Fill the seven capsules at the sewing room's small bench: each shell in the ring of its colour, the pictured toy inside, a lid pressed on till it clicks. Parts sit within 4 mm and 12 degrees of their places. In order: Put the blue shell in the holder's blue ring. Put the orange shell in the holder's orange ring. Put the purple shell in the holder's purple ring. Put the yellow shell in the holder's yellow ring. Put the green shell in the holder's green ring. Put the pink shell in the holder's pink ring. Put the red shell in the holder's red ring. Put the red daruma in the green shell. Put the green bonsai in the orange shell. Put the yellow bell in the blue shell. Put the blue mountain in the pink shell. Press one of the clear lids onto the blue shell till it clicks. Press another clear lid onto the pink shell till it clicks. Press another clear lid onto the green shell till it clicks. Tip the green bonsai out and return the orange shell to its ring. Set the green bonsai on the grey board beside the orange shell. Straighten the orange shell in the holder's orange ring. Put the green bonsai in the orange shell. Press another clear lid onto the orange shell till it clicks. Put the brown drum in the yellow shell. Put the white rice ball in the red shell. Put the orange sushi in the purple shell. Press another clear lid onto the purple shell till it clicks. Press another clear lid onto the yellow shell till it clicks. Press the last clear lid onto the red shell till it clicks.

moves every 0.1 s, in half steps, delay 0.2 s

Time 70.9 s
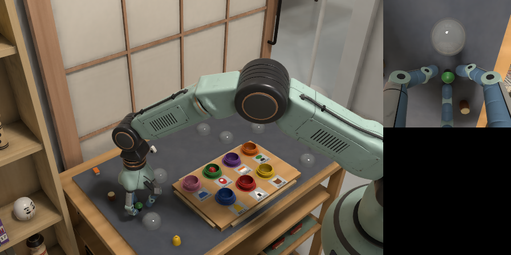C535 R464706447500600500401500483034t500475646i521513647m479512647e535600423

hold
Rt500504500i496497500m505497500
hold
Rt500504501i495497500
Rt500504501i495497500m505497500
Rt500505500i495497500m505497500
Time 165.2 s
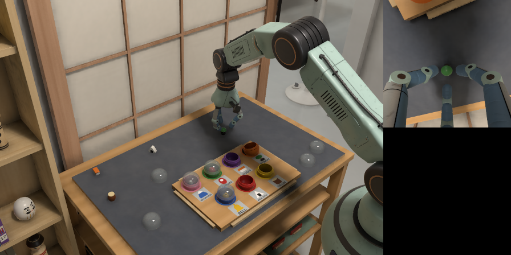C535 R529702537500600500402500518034t500475647i522513647m478513647e564596470

R502516499
R500508500
R500502500
hold
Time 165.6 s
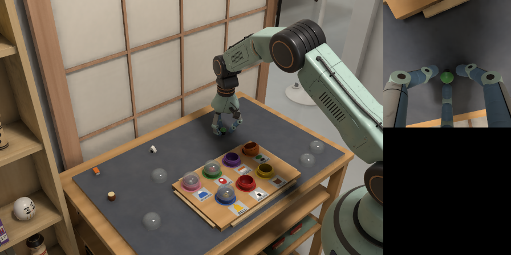C535 R529706537500600500402500518034t500475647i522513647m478513647e563597471

hold
Rt500505500i495497500m505497500
hold
Rt500505500i495497500m505497500
Rt500505500i495497500m505497500
Rt500505500i495497500m505497500
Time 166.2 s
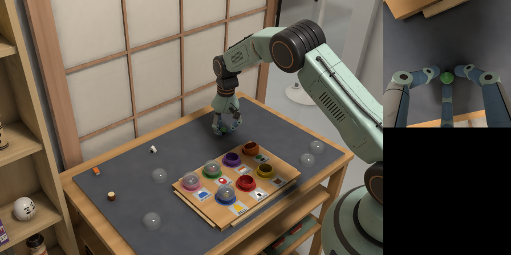C535 R529706537500600500402500518027t500479647i519511647m481511647e563597471

Rt500505500i495497499m506497499
Rt500502499i496498498m504498498
hold
R500496500
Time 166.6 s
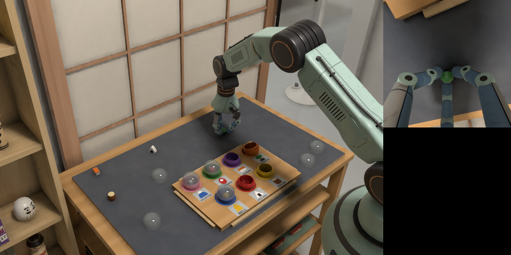C535 R529706537500600500402500518019t500482647i515509648m485509648e563597471

R500482500
R501464497
R506446494500496500500
R514436480499490498500
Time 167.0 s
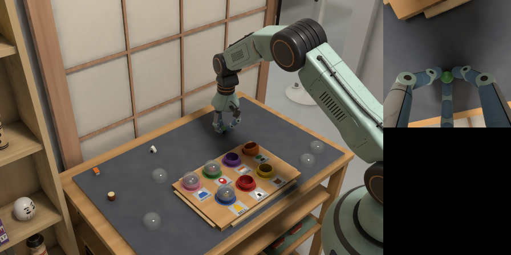C535 R529703537500600500402500518020t500482647i515509647m485509647e563596470

R531440455499482498500
R544454432500474500500
R554474418498472501500
R557494414497472499500
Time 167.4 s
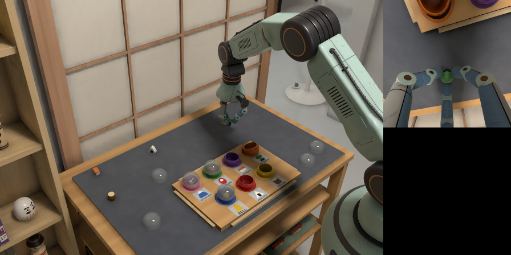C535 R534691530500600500400500508020t500482647i515509647m485509647e567587464

R551510423499476498500
R541518437499480498500
R529526456497486499500
R517526475498492501500
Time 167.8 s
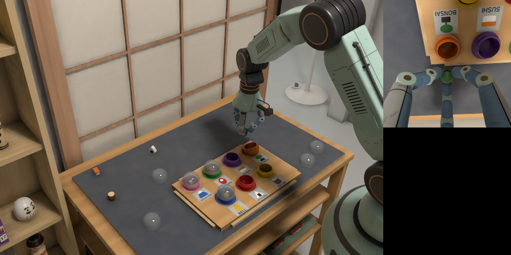C535 R546690512500600500401500488020t500482647i515509647m485509647e573574451

R507514489
hold
R500500500
hold
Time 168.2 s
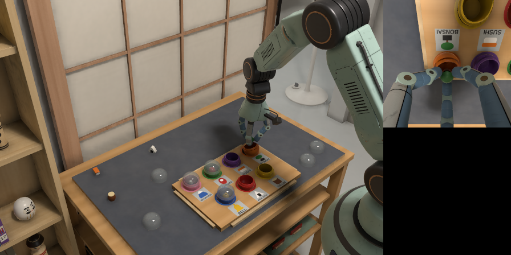C535 R549694507500600500401499483020t500482647i515509647m485509647e574572449

hold
R489494512499504498500
R480490526499510498500
R470494540502520499500
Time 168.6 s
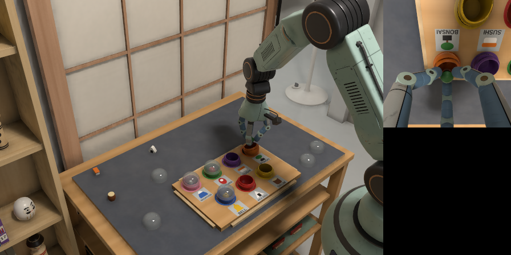C535 R548694508500600499401500484020t500482647i515509647m485509647e573573449

R464498549503530501500
R462502549500534500500
R464508549500534500500
R465520546501536502500
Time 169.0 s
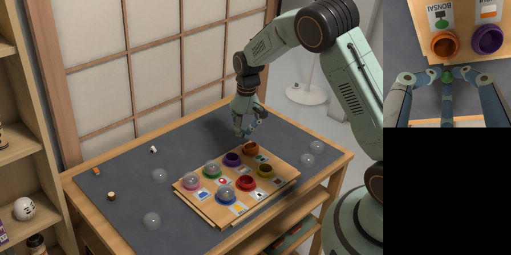C535 R542693517500600500400500501020t500482647i515509647m485509647e571576453

R470532540501534502500
R476544529500530500500
R483548519500524500500
R491540510503514501500i498498498m503497498
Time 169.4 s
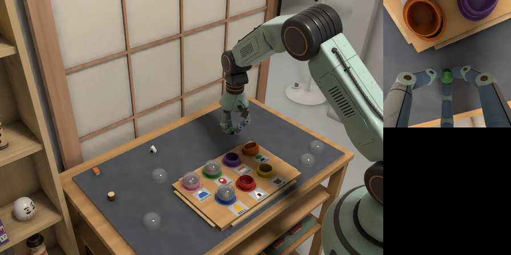C535 R535698526501600499404501526020t500482647i515509647m485509647e567585461

R498528505
R501516502
hold
hold
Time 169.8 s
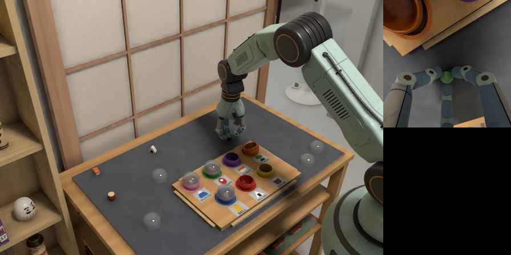C535 R533706528500600500406500535020t500482647i516508646m485508647e564591466

hold
Rt500501500i499499500m501499500
Rt500501500i500500501m501500500
Rt500498500i502501500m498501500
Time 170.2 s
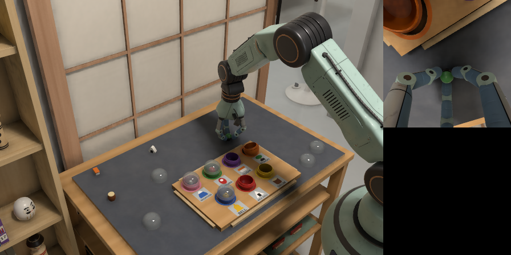C535 R533706528500600500406500535020t500481647i516508646m485508647e564591466

Rt500496500i503502500m496502500
Ri503502499
Ri502501500
Ri501501500
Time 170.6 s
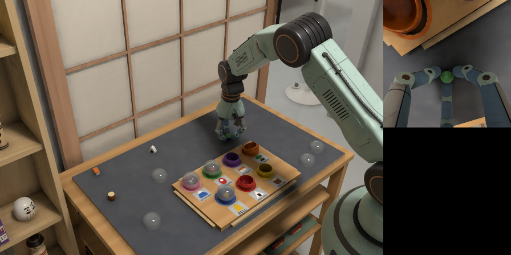C535 R533706528500600500406500535027t500478647i519510647m481510647e564591466

Rm500501499
R500494500
R500482500
R501468497
R504456494
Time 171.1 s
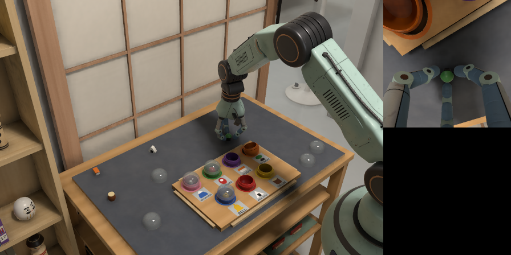C535 R533705528500600500406500535028t500477647i519511647m481511646e564590465

R514450480
R527452463
R541464448
R549482440
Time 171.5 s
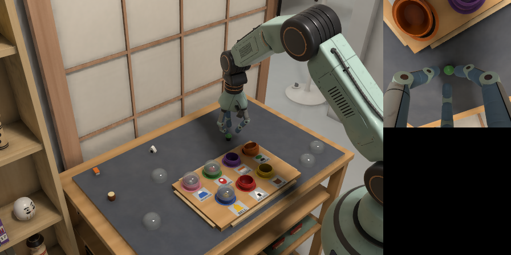C535 R536695524500600501406500535029t500477647i519511647m481511646e568582459

R547498441
R541504448
R530510460
R520514474
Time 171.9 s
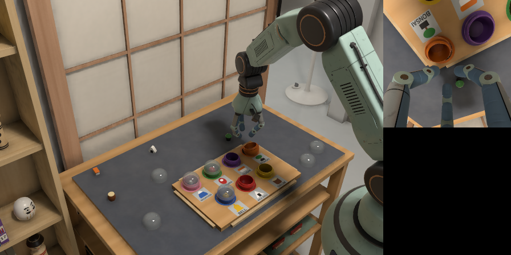C535 R545693513500600501406500535029t500477647i519511647m481511646e572575452

R512512485
R504506494
hold
R500500500
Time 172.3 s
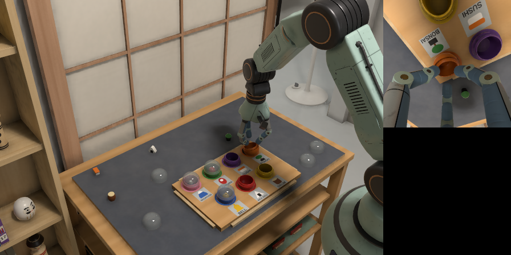C535 R549695508500600500406500535029t500477647i519511647m481511646e573572449

hold
R500502500
R500506500
R498508501498500501500
R498508501
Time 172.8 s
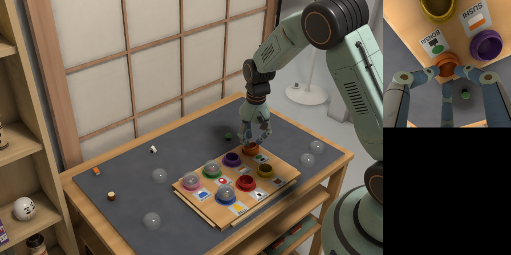C535 R549695508500600500406500535029t500477647i519511647m481511646e573573449

R498508501
R498508501
R498506501
R500506500t500500499
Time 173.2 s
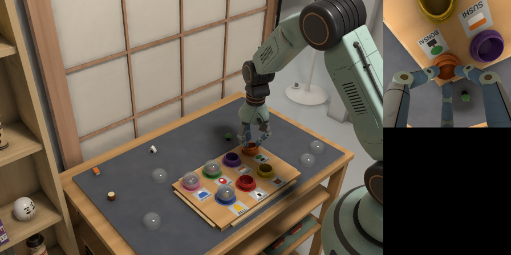C535 R549697508500600499406500535029t500477647i519511647m481511646e573574450

R500506500
R502508499
R502506499
R502506499
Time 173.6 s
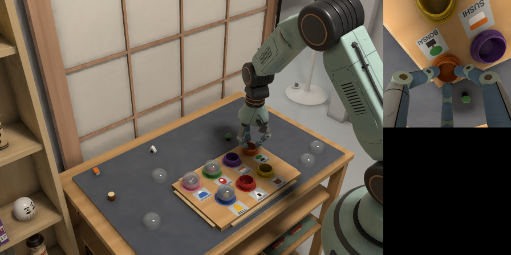C535 R549698508500600500406500535028t500477646i519511647m481511646e572574451

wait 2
Rm499500501
Ri501501501
hold
R500500500
R500494500
R500484500i501501500
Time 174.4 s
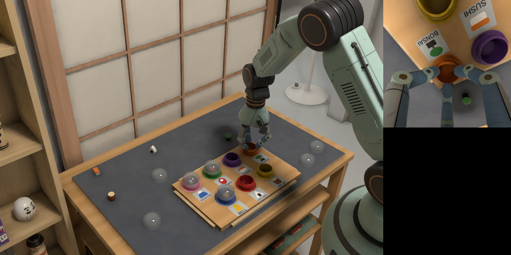C535 R549699508500600500406500535028t500477646i519511647m481511647e572574451

R500474500
R500472500
R500472500
R500478500i499500500
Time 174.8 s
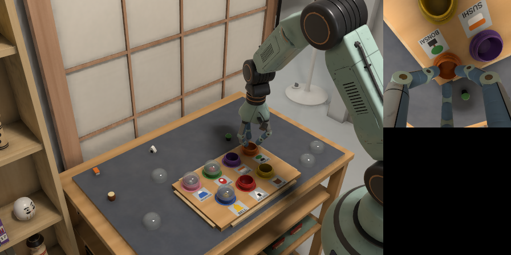C535 R549695508500600500406500535029t500477646i520512647m480511647e573573450

hold
hold
hold
R493492509t500497501i502501500m498501500
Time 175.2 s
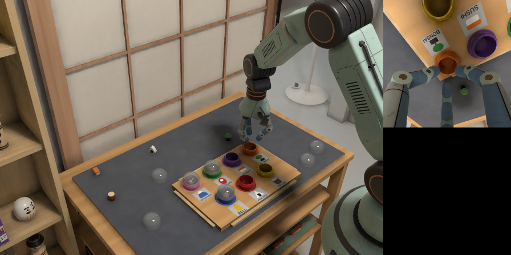C535 R549692508500600500406500535029t500477646i519512647m480511647e574571448

R482482521
R471486538t500498500i502501500
R462494549
R455502558
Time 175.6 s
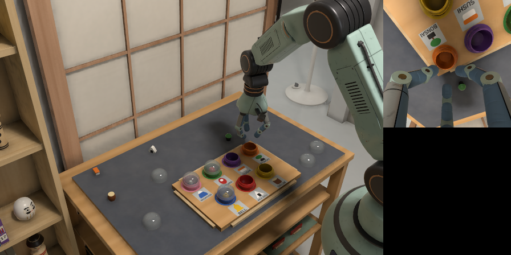C535 R546689512500600499406500535033t500475647i521512647m479512647e573573450

R453508561
R459520552
R467530539
R479534524
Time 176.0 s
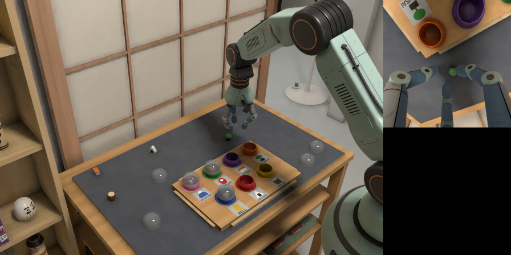C535 R537690523500600499406501535034t500475646i521513647m478512647e570579457

R490532514
R498520505
hold
hold
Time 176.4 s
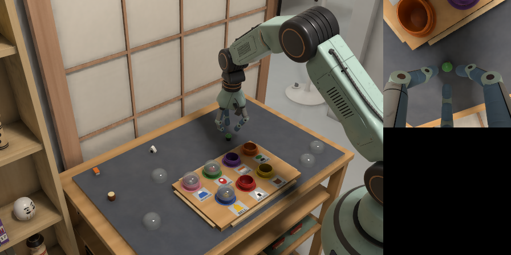C535 R533697528500600499406501535034t500475646i521513647m478512647e566587463

hold
R500512500
R500526500
R500534500
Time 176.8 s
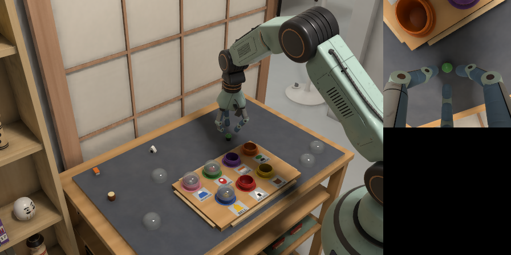C535 R533698528500600499406500535034t500475646i521513647m478512647e566587463

R500532500502500499500
R500526500
R502518499
R500508500
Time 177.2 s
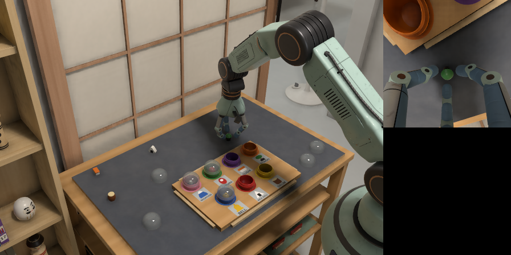C535 R533704528500600500406500535034t500475646i521513647m478512647e565590465

R500502500
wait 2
Rt500505500i496497500m505497500
hold
Rt500505500i495497500m505497500
